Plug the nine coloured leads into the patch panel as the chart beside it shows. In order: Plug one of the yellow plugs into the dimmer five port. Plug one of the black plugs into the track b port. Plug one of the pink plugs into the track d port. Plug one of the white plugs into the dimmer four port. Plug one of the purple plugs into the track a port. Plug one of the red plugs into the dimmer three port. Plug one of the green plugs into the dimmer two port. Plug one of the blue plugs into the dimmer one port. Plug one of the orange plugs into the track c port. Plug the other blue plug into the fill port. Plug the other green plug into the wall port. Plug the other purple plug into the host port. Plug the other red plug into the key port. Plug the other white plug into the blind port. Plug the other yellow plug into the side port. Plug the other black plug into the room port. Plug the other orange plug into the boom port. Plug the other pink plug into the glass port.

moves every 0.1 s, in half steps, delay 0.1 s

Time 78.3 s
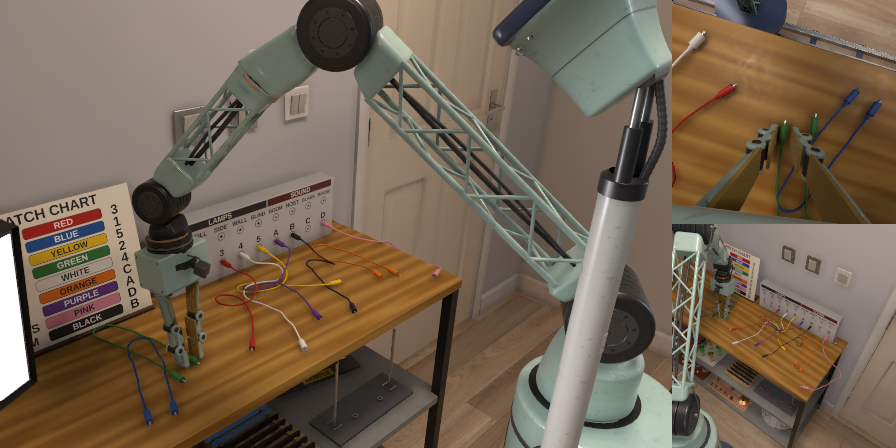C525 R426704522510599493441500419026e499537509

hold
hold
hold
hold
hold
R499476502500502500500
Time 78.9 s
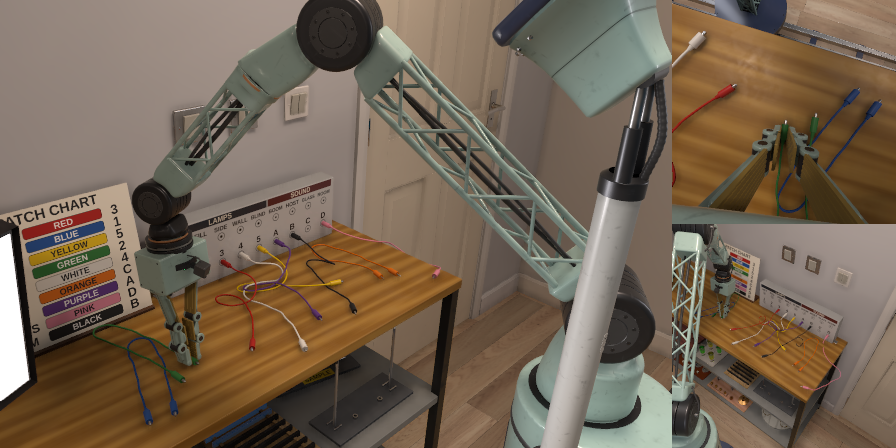C525 R426704522510599493441500419012e499537509

R500450503500510500500
R507430518500540500500
R513430535500570500500
R518448552498590499500
R520468556497596500500
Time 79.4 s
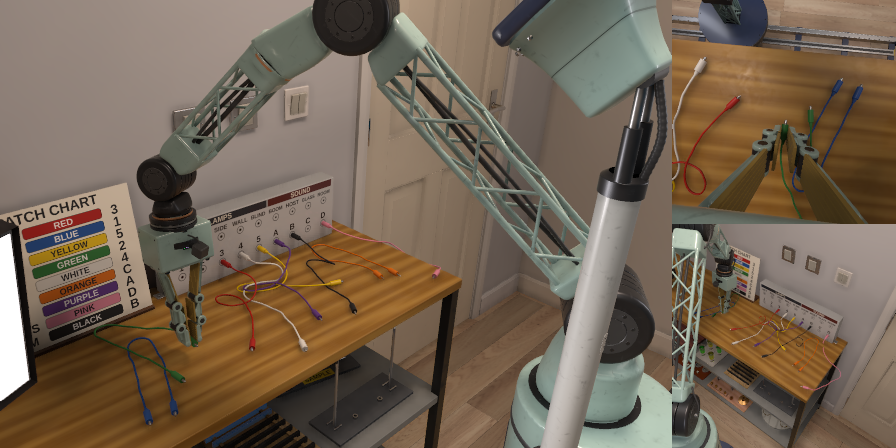C525 R428689528505599490412500453012e509527513

R521490561498598499500
R523494563501596498500
R521498561501594498500
R522496560503592500500
R521496559503590500500
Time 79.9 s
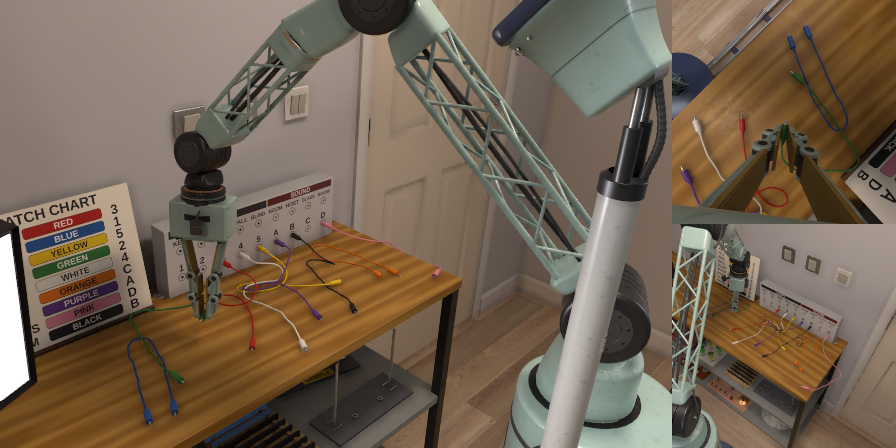C525 R434687544495599488408500539012e518523522

R520498556503588500500
R518500556501586498500
R517500553501584498500
R514500554501582498500
R511500551503578500500
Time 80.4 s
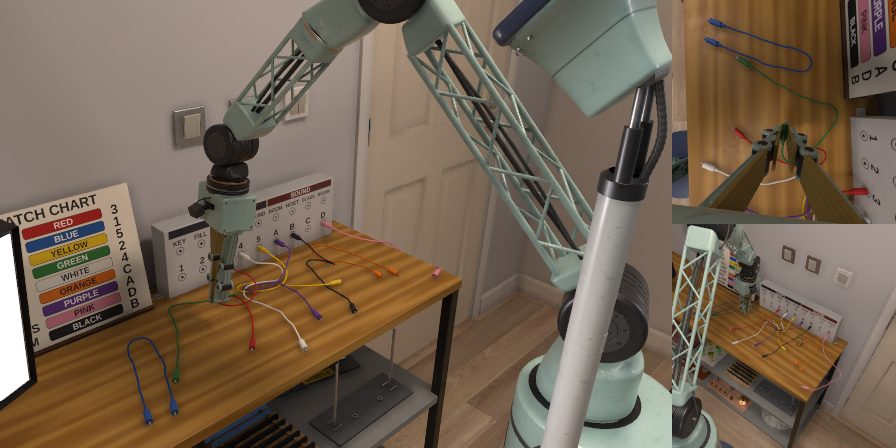C525 R438687557489599494456501590012e524520527

R508502552503576500500
R502504550503574500500
R498506549501572498500
R495506549501572498500
R488508552503572500500
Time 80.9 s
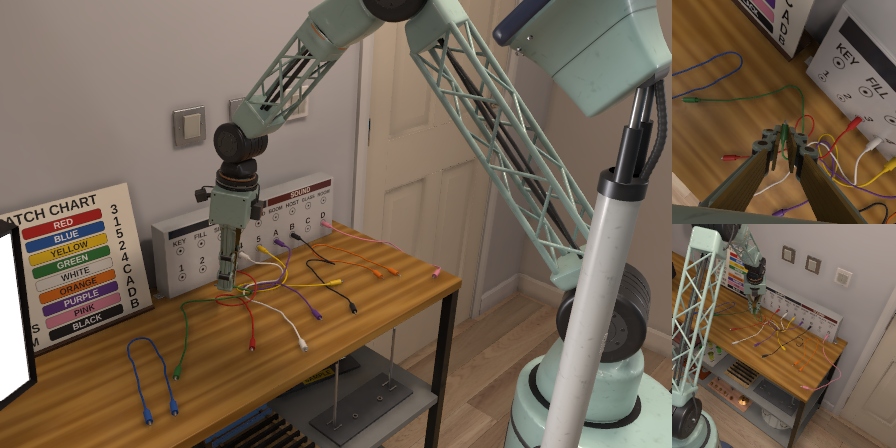C525 R439688571488599502523501597012e524522531

R482508554503572500500
R473514555503564500500
R457520560503544500500
R448522558504522501500
R455520546503508502500
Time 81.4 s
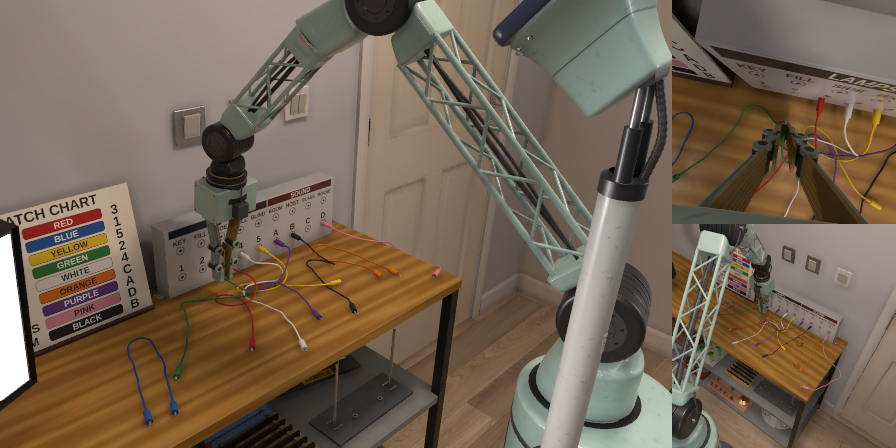C525 R432691586492599507569500572012e515531538

R473512529
R488504513
hold
hold
R501500498500500500500
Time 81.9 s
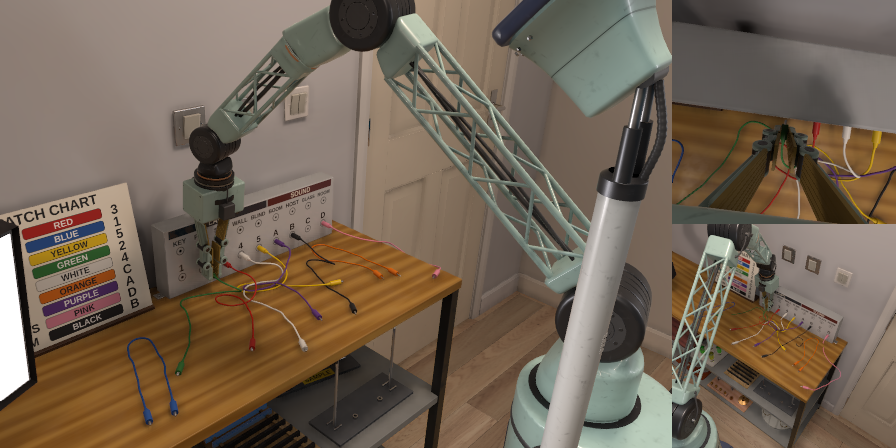C525 R427693591491599509570500571012e513534539

hold
R500500500
hold
hold
hold
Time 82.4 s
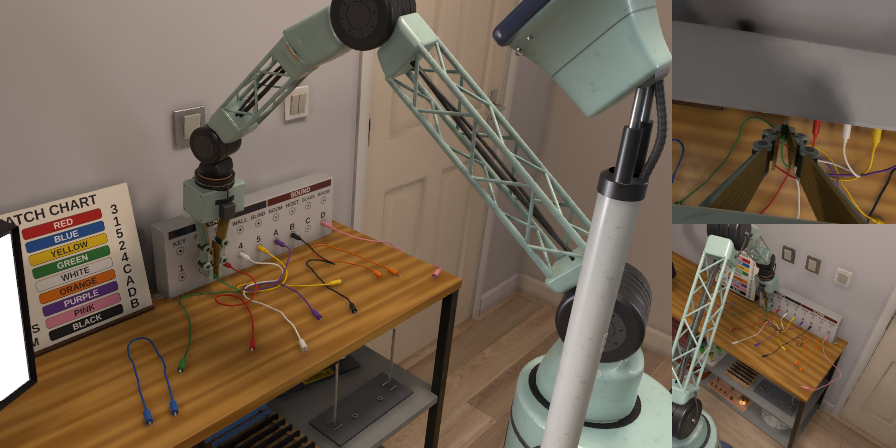C525 R427693591491599509570500571012e513534539

hold
hold
hold
R498500503
R494500505
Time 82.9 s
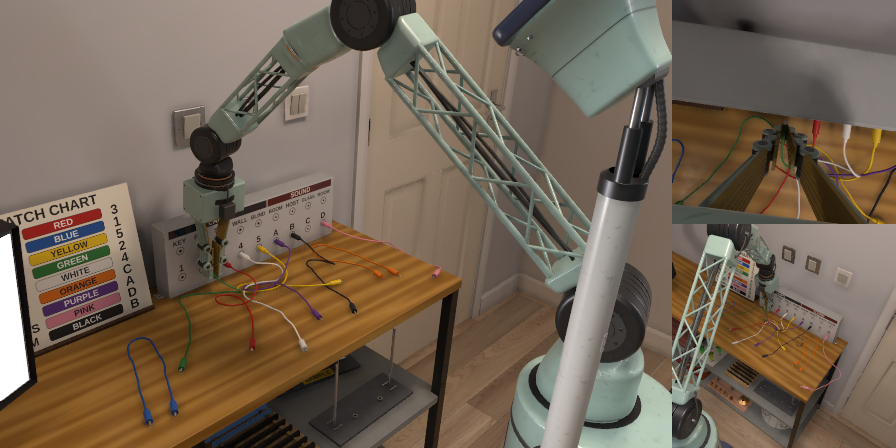C525 R427693591491599509570500571012e513534540

R492500507
R492500507
R494500508
R492500507
R492500507
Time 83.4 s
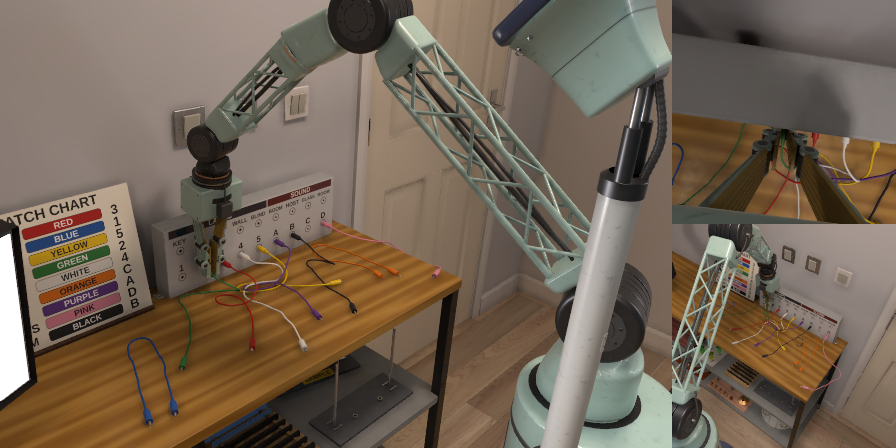C525 R425694593492599508570500571012e512536541

R491500508
R490500510
R490500510
R487500510
R487500510
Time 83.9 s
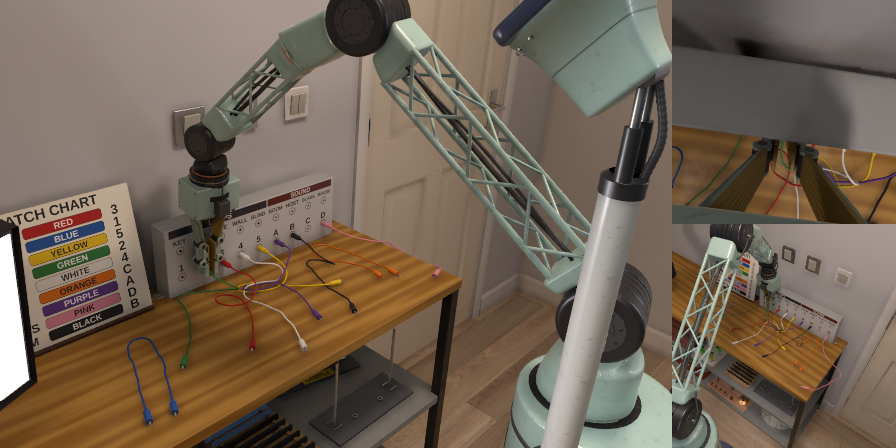C525 R423694594492599508570500571012e511537542

R487500510
R485500513
R485500513502500504500
hold
hold
